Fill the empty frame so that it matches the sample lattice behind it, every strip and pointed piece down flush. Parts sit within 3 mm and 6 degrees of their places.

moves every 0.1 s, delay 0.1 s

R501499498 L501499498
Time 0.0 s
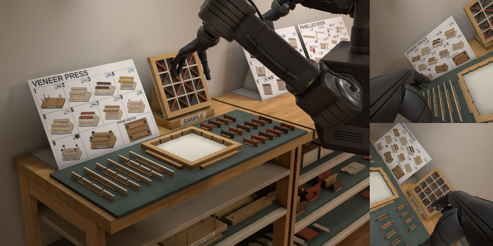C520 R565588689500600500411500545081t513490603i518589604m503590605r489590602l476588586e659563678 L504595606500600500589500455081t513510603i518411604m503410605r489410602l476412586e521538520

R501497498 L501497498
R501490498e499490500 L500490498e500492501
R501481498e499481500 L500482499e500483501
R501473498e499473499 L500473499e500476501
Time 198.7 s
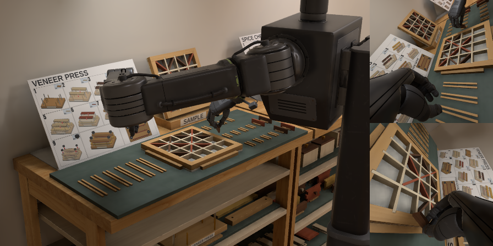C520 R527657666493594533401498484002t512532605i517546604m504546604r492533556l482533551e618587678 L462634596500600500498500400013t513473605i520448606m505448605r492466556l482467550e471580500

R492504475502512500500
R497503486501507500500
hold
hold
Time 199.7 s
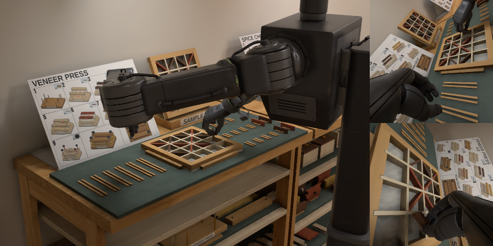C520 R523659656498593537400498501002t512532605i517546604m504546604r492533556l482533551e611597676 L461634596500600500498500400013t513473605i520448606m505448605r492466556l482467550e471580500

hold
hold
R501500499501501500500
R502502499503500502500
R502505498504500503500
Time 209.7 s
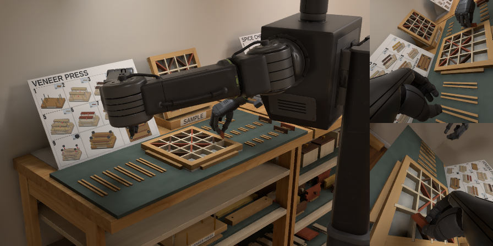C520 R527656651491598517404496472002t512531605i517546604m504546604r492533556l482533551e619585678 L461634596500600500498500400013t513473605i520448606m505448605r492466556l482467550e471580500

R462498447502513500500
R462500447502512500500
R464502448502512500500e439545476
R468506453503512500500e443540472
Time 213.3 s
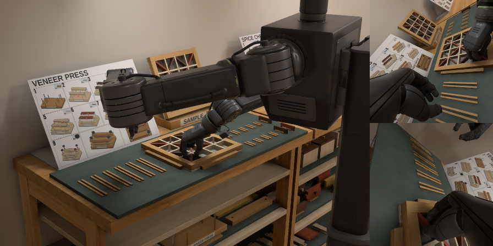C520 R504666620494599516400494501002t512531605i517546604m504546604r492533556l482533551e586617664 L461634596500600500498500400013t513473605i520448606m505448605r492466556l482467550e471580500

R501500500
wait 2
Rt500504499i500498499m500498499
R502500500t500499500i500499500m500499500
Ri500501500m500501500
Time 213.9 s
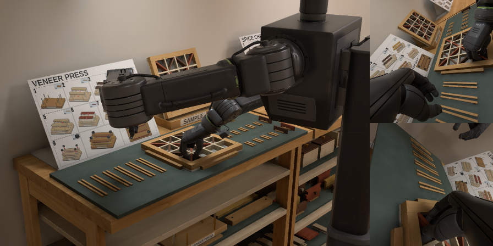C520 R504666620495599515400494501002t512531605i517546604m504546604r492533556l482533551e586617664 L461634596500600500498500400013t513473605i520448606m505448605r492466556l482467550e471580500

Rt500499500i500502500m500502500
R502496499t500498500i500503500m500503500
R502491500t500497500i500503500m500503500
R503484501500499500500
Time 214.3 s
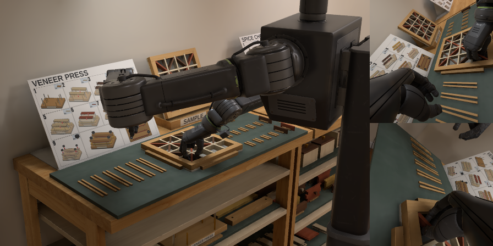C520 R505666620495599515400495501006t512529605i518548605m504548604r492533556l482533551e587617664 L461634596500600500498500400013t513473605i520448606m505448605r492466556l482467550e471580500

R505481503i501501500
R513478509501496500500i502501501m501502501
R523478518501494501500i502501501
R535484529501491501500e541466526
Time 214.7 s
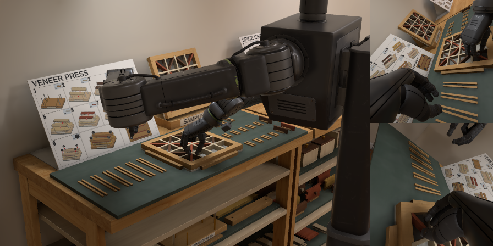C520 R506660621494599515400495499011t512527605i518550605m504550604r492533556l482533551e588614666 L461634596500600500498500400013t513473605i520448606m505448605r492466556l482467550e471580500

R544491536501489501500t501500499i501501500e554458527
R550497540501488501500i500501500
R551499541500488501500
R552500542500488501500
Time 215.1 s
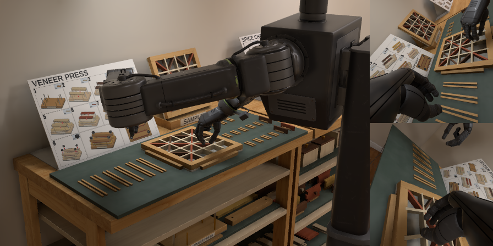C520 R519656632491598516401493487012t513527604i520551605m505551605r492533556l482533551e605601675 L461634596500600500498500400013t513473605i520448606m505448605r492466556l482467550e471580500

R551500542501488501500
R551500542501488501500
R550500541501488501500
R546500537500489501500
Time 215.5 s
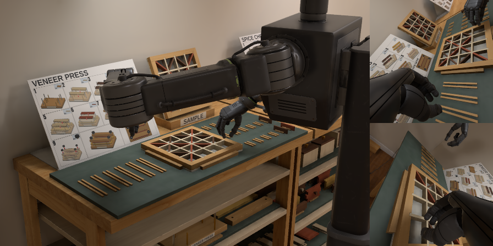C520 R537656647487598515404492472012t513527604i520552606m505551605r492533556l482533551e625583677 L462634596500600500498500400013t513473605i520448606m505448605r492466556l482467550e471580500

R542500533500490500500
R536499529500492501500
R528499523501494501500
R521499518501495501500
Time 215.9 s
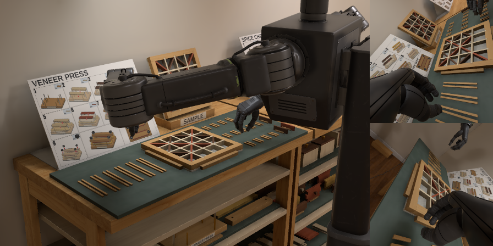C520 R552656659485598513409491460012t513527604i520552606m505551605r492533556l482533551e636569674 L462634596500600500498500400013t513473605i520448606m505448605r492466556l482467550e471580500

R517500515501496500500
R516500514501496500500
R516499513501496500500
R517499513500496501500
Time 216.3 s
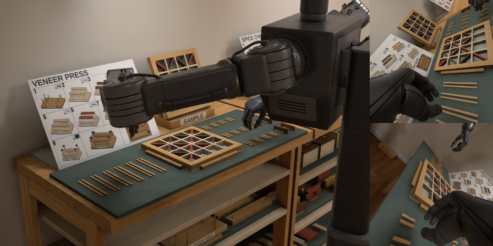C520 R558656665484598514411491456012t513527604i520552606m505551605r492533556l482533551e639563672 L461634596500600500498500400013t513473605i520448606m505448605r492466556l482467550e471580500

R526500520500494501500
R537502529500491501500
R545505537501489502500
R548508539501488502500
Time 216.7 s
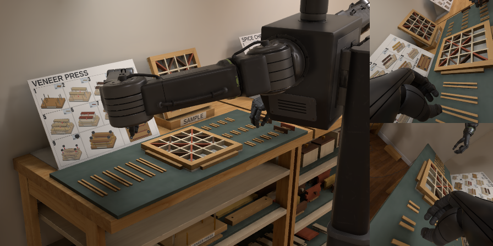C520 R567656672483598513414491450012t513527604i520552606m505551605r492533556l482533551e644563669 L462634596500600500498500400013t513473605i520448606m505448605r492466556l482467550e471580500

R546509538501487502500
R541509533501487501500
R531508526501489501500
R522507517501492500500
